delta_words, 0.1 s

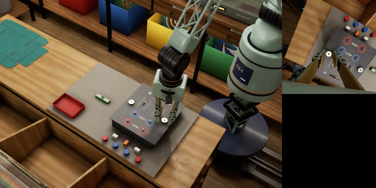R 139 1054 798, 0 100 0, -97 0 25, 33. Base. Camera 1154, 3 75 66, 100 -4 0

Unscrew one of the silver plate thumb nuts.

R cw 18 close 33 B500500500
